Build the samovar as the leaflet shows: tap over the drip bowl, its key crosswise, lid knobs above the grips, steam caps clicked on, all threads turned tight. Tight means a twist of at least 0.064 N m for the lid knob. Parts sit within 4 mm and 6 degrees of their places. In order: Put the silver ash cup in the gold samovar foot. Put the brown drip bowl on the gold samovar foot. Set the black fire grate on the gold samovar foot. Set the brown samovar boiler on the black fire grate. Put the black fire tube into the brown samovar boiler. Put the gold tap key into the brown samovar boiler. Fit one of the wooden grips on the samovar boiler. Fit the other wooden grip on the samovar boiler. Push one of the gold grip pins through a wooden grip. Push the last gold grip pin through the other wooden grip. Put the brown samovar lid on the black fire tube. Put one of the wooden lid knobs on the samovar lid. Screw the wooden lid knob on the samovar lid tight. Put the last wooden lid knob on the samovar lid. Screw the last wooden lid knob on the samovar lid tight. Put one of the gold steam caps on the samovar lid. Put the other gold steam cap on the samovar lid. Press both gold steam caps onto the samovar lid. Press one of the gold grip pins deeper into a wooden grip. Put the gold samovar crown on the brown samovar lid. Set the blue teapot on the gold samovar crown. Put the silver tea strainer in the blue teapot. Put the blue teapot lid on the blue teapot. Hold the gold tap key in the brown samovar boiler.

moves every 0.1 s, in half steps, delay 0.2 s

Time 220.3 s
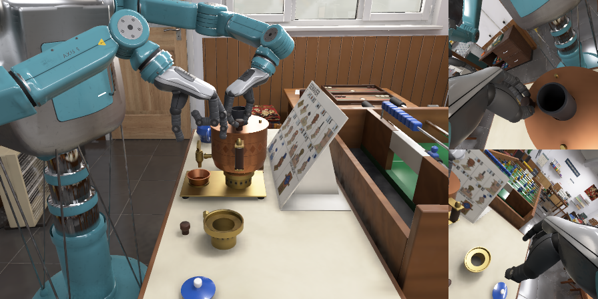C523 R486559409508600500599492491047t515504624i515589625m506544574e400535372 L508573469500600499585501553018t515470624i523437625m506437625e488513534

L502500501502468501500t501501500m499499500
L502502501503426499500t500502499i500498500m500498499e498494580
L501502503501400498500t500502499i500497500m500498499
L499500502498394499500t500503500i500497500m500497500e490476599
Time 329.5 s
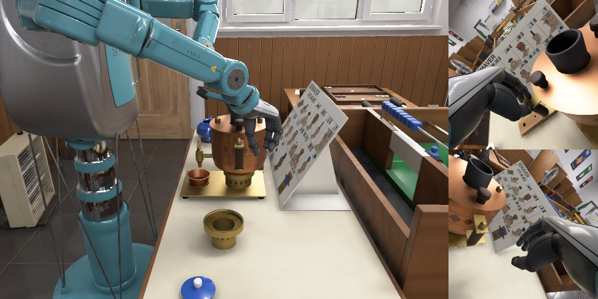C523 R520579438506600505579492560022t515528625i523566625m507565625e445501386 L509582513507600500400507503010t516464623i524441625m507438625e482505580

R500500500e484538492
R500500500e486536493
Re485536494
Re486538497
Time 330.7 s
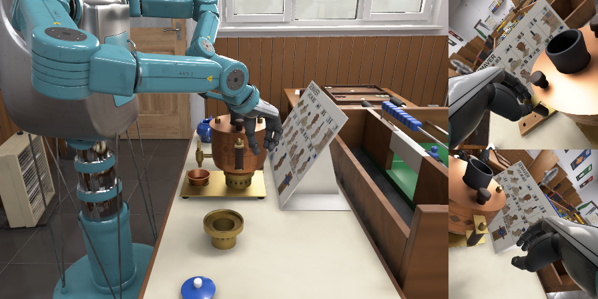C523 R520579438506600505579492560022t515528625i523566625m507565625e437524385 L509582513507600500400507503010t516464623i523441625m507439625e481505580

hold
hold
R498502499
R488510489t500494500i500505500m500506500 Lt500496499i500502499m499504498
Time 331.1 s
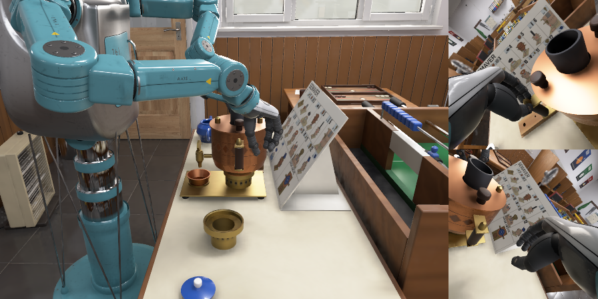C523 R520579438506600505579492560022t515528625i523566625m507565625e436525386 L509582513507600500400507503010t516464623i523441625m507439625e482505580

R475522480t500489500i500511500m500511500 Lt500502500i500497500m499500499
R461532470499500502500t501484500i500516500m500516500 Lt500508502i501493501m500495500
R452538463t501483500i500517500m500517500 Lt500509502i500492501m500494500
R442542456499498502500t500482500i500517500m500517500 L499502502t500510502
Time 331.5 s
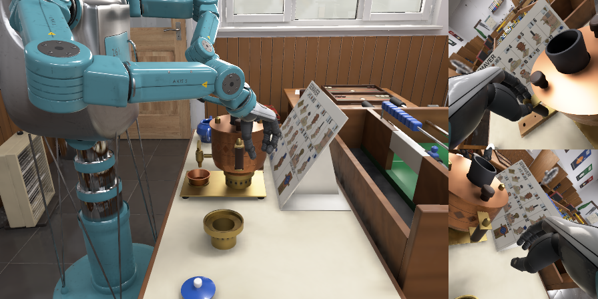C523 R516582435506600505579492560037t515521625i524573625m507573625e432525383 L509582513507600500400507503011t515465623i523440625m506438625e482505580

R437544448498498504500t500482499i500514500m500517500 L500496500t500506500
R432534446t500483499i500517499m500518500 L500474500t500502500e500480500
R432526448498500504500t500486498i500514499m500514500 L500452500500502500500e499464511
R450542462 L499430506500512500500t500499500e494446528
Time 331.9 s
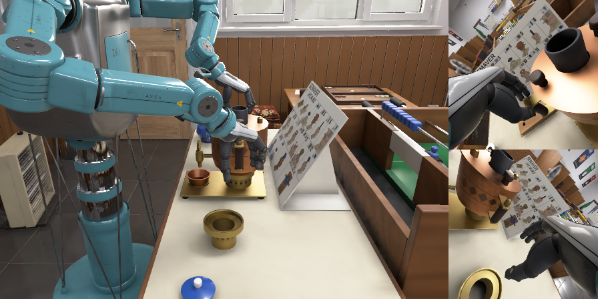C523 R504591426504600504579494561081t515499625i524594626m507596626e421521378 L509581513507600500400507503027t515475624i523433626m506432625e482503580

R473564479498500504500 L496416516500522500500e487438545
R489566492 L491412534500526500500e476434571
R496552498 L484414551498528499500e462438589
R497528501 L484412552498530499500
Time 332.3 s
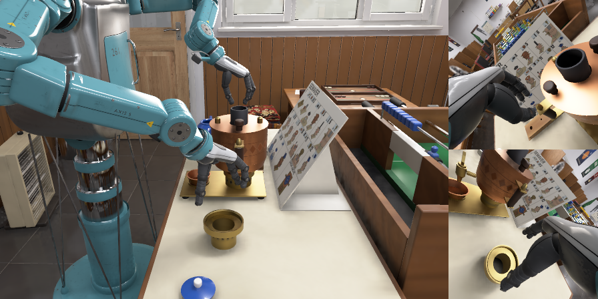C523 R494601419502600503579496561096t515488623i524604625m507606626e417522377 L508566515507600499401507513026t515474624i523433626m506432625e479491590

R500510500 L485416546500528500500
L488428535500524500500
L491444525500518500500
L494468515500510500500
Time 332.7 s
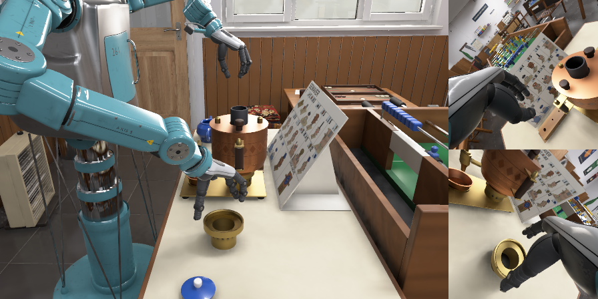C523 R494606419502600503579497561096t515488623i524604625m507606626e418524378 L505546526508600497407509535026t515474624i523433626m506432625e469481607

hold
L502500501
hold
hold
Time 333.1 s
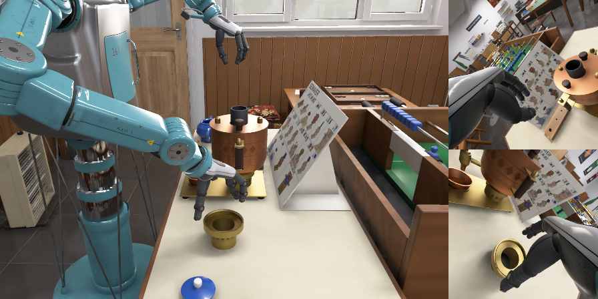C523 R494606419502600503579497561096t515488623i524604625m507606626e418524378 L504542528508600496409509539026t515474624i523433626m506432625e466479610

hold
R507508499498498499500
R514518499
R512524499498498499500
R504528497
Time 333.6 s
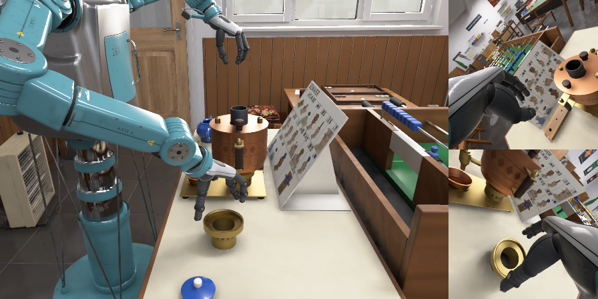C523 R495608419502600502579497562096t515488623i524604625m507606626e419525379 L504542528508600496408509539026t515474624i523433626m506432625e466479610

R499530497
R500530500
R502526501
R500518500
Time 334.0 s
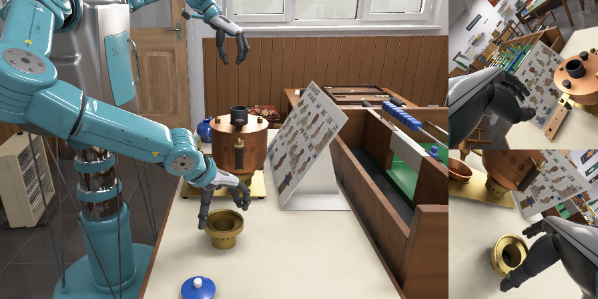C523 R496613418503600502578497562096t515488623i524604625m507606626e420529381 L504542528508600496408509539026t515474624i523433626m506432625e466479610

R498510499
R500506500
hold
hold
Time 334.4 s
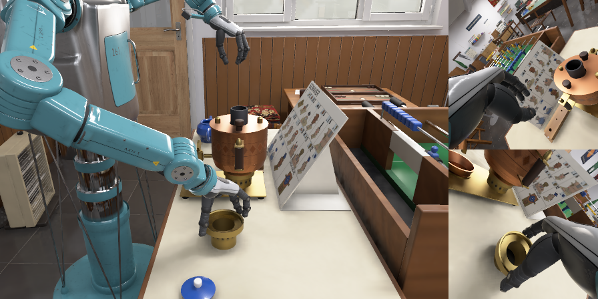C523 R496617418503600501578497562096t515488623i524604625m507606626e421531381 L504542528508600496408509539026t515474624i523433626m506432625e466479610

hold
Rt500510502i500495501m499495500
Ri500495501
Rt500507501i501500500m500496500
Rt500501500i500503499m500496500
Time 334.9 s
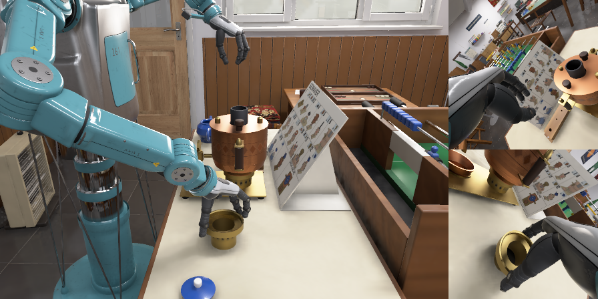C523 R496617418503600501578497562094t515492624i523600626m506603626e421531381 L504542528508600496408509539026t515474624i523433626m506432625e466479610

Rm500496500
Rm500496500
Rt500509502i500499500m500499500
Rt500520502i500494501m500494500
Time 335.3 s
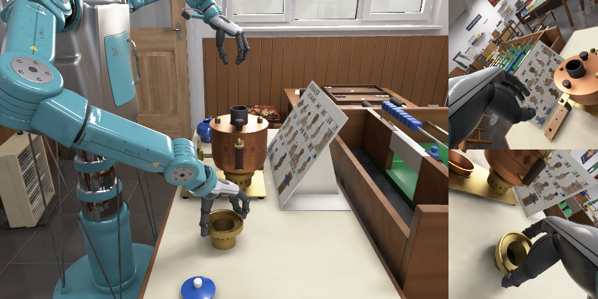C523 R496617418503600501578497562092t515493624i524601626m506599626e421531381 L504542528508600496408509539026t515474624i523433626m506432625e466479610

Rt501531502i500489503m500489500
Rt501532501i499488503m500487500
R500498500i499487503m500486500
R500494500
R500484500
R500472500
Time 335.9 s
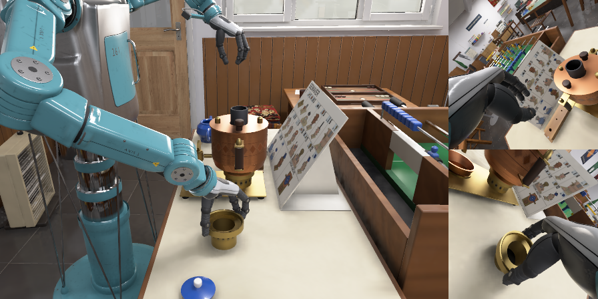C523 R496617418503600501578497562088t515496625i524601626m506598625e421530381 L504542528508600496408509539026t515474624i523433626m506432625e466479610

R500460500
R500448500
R502454501
R500476500
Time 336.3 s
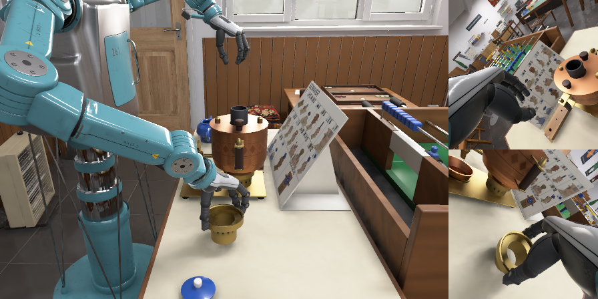C523 R496609418503600501578497562088t515496625i524601626m506598625e419526379 L504542528508600496408509539026t515474624i523433626m506432625e466479610

hold
hold
R502476508
R504450518
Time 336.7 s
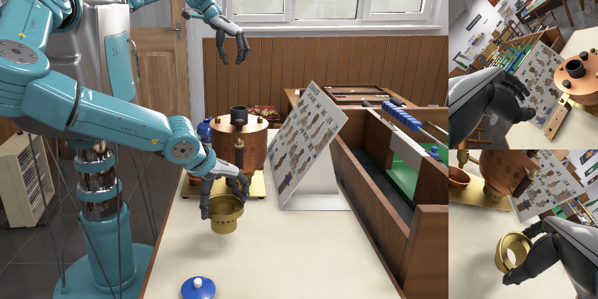C523 R496606418503600501578497562088t515496625i524601626m506598626e419524378 L504542528508600496408509539026t515474624i523433626m506432625e466479610

R505428525
R505416532502500501500
R506408535
R509406539
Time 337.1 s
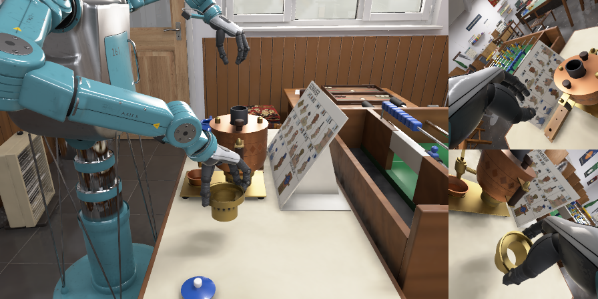C523 R497592423503600502578497562088t515496625i524601626m506598626e418520377 L504542528508600496408509539026t515474624i523433626m506432625e466479610

R509408543
R508410549
R508414557
R512420563e542496511
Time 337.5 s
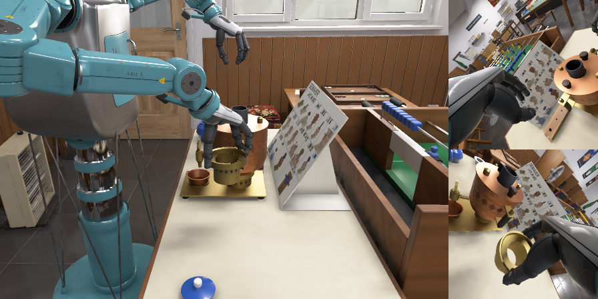C523 R499575431503600502578497562088t515496625i524601626m506598626e420516376 L504542528508600496408509539026t515474624i523433626m506432625e466479610

R513430573
R514438580t502529501
R516446585
R516452590
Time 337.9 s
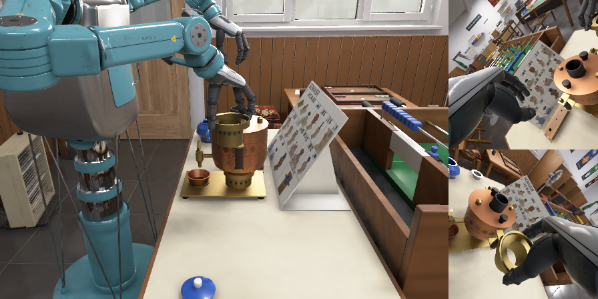C523 R502558447502600502578497562088t515496625i524601626m506598626e431517380 L504542528508600496408509539026t515474624i523433626m506432625e466479610

R515454592502500501500
R515454592
R516452590
R515456587501500498500
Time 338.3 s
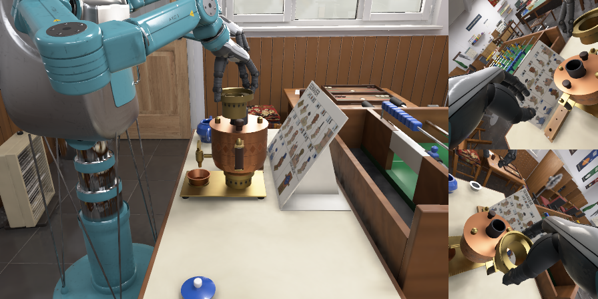C523 R505549464502600502578497562088t515496625i524601626m506598626e447519391 L504542528508600496408509539026t515474624i523433626m506432625e466479610

R514482580
R510512566
R507536538
R502544513
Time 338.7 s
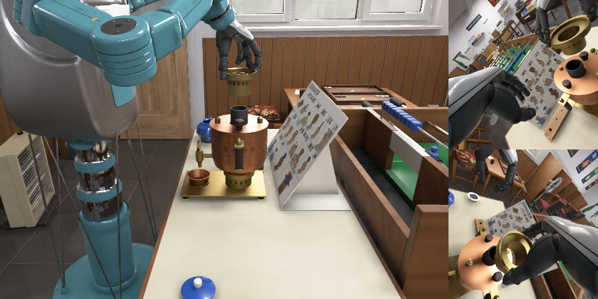C523 R508543481502600502578497562088t515496625i524601626m506598626e460520403 L504542528508600496408509539026t515474624i523433626m506432625e466479610

R500532500
R498512499
hold
hold
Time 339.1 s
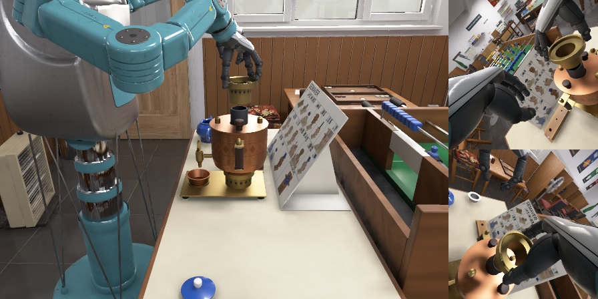C523 R508550485502600503578496562088t515496625i524601626m506598626e459523404 L504542528508600496408509539026t515474624i523433626m506432625e466479610

R496508498e497496496
R494516499499500502500
R496516500
R499514502
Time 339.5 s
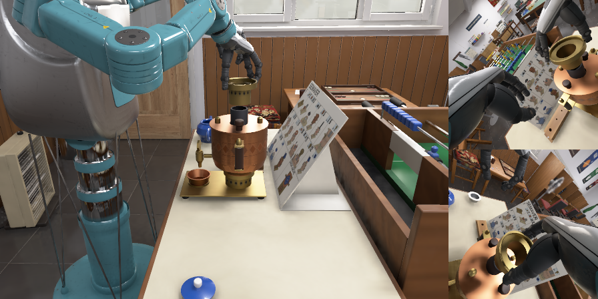C523 R508552484502600503578497562088t515496625i524601626m506598626e459523404 L504542528508600496408509539026t515474624i523433626m506432625e466479610

R500510500
R500510500
R500510500
R500512500
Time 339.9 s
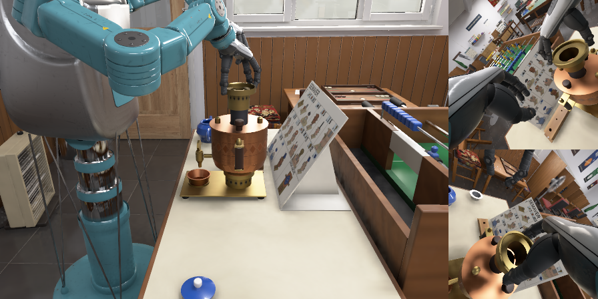C523 R508555485502600502578497562088t515496625i524601626m506598626e458524404 L504542528508600496408509539026t515474624i523433626m506432625e466479610

R500518500
R498524499
R498526499
R500526500
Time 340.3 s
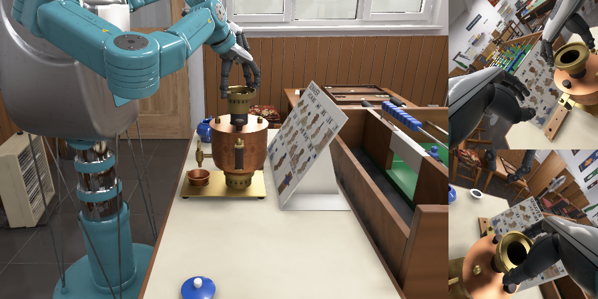C523 R507559485502600502578497562088t515496625i524601626m506598626e457526404 L504542528508600496408509539026t515474624i523433626m506432625e466479610

R500524500
R500520500
R500514500
R500510500
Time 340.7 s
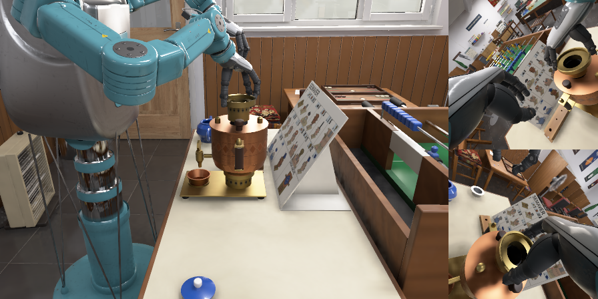C523 R507563485502600502578497562088t515496625i524601626m506598626e456529404 L504542528508600496408509539026t515474624i523433626m506432625e466479610

hold
hold
hold
R500500500t501515501i499493501m500493500 L494514515
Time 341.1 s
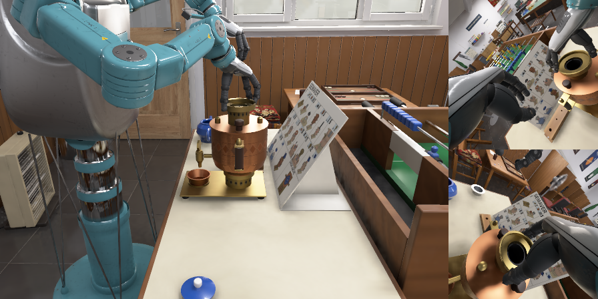C523 R508565484502600502578497562088t515496625i524601626m506598626e456529404 L504542528508600496408509539026t515474624i523433626m506432625e466479610

Rt500499500i500501500m500499500 L488532532e485516528
Rm500501500 L484550548e478526538
R498496499t500500501i500502499m500502500 L481560558
R500478500t500500501m500503500 L477568565
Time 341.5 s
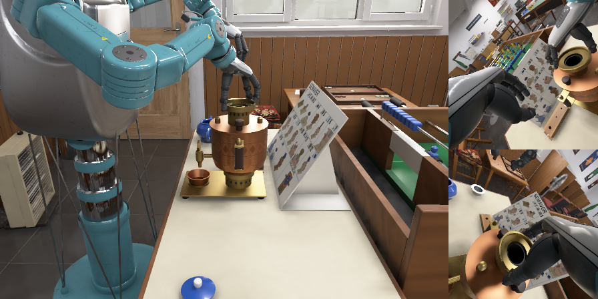C523 R508565485502600502578497562092t515493624i524601626m506599625e456530404 L502548534508600496408509539026t515474624i523433626m506432625e463482615

R502456501500502500500t500499500m500503500 L474570570498498499500
R514442496501502498500t500495499i500504499m500506500 L473572572498492492500
R530436486502502496500i500506498 L472572574494486486500
R548436478503500495500i500506498e511462497 L472572574493484483500
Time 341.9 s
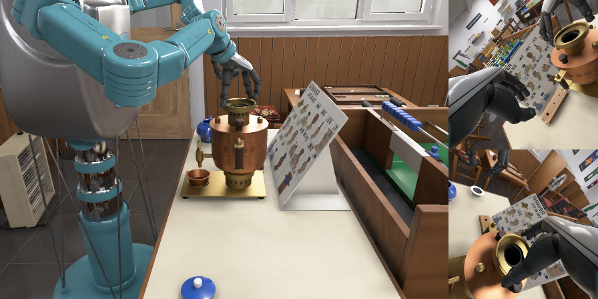C523 R509557484502600503579496561095t515491624i524599626m506603626e458526404 L497563548511599495408512537026t515474624i523433626m506432625e454495628

R556440475505500496500e510462498 L472570574494482481500
R551448477504502497500 L471564575495482479500
R539458482502502496500 L469562579495482479500e416544530
R521474491 L470562582497482480500e422536524
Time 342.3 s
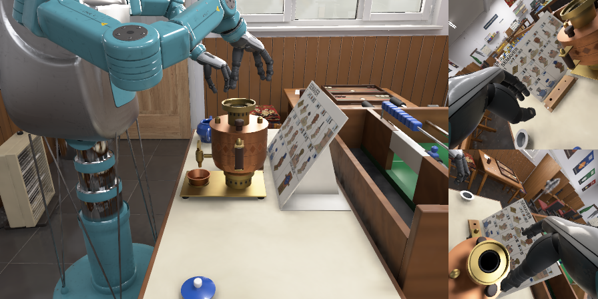C523 R518546480505600505579493561096t515488623i524603625m506606626e460519403 L493576562523597493406524526026t515474624i523433626m506432625e438507637

L472562578499482481500e445524514
L478570559499484481500e485530499
L486580535499486481500e516548486
R503502499 L493574514499490486500
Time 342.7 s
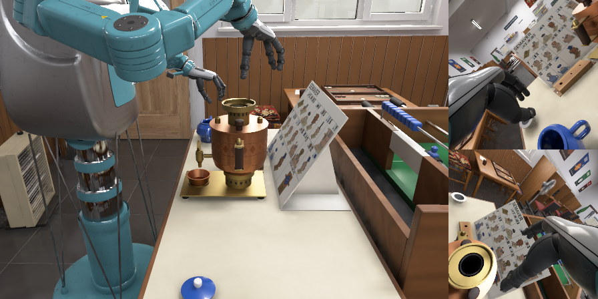C523 R522541478507600505579491560096t515488623i524603625m506606626e461518404 L487591580538592495408539511026t515474624i523433626m506432625e426513641

L496558503499494493500
R500498500 L498532499500496496500
hold
hold
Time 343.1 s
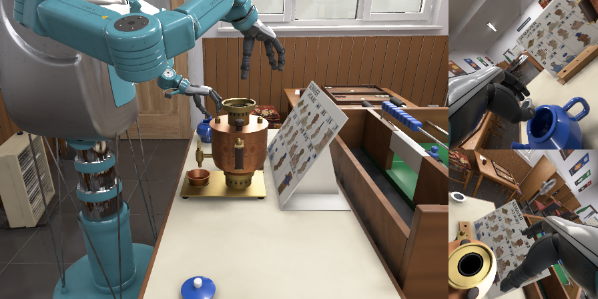C523 R522542478507600505579492560096t515488623i524603625m506606626e461518404 L486603582545589496411545506026t515474624i523433626m506432625e431522637

hold
hold
hold
hold
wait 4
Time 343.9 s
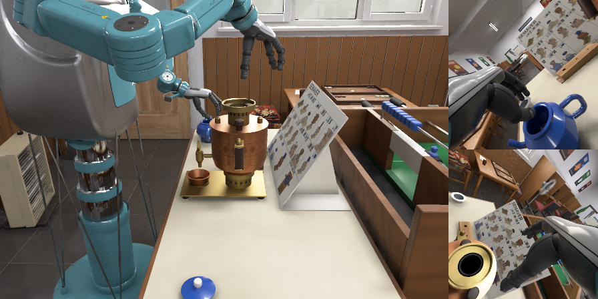C523 R522542478507600505579492560096t515488623i524603625m506606626e461518404 L486604582545589497411546506026t515474624i523433626m506432625e431523637

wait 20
L512518502
L523536503502498501500
L523542503
L518536500
L512528499
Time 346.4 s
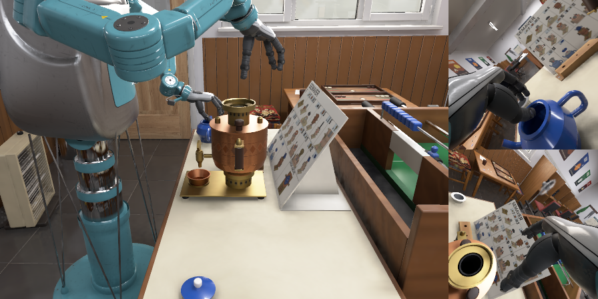C523 R522542478507600505579492560096t515488623i524603625m506606626e461518404 L490610582545589498411545505026t515474624i523433626m506432625e435526634

L507520499
L505512498
hold
L500502500
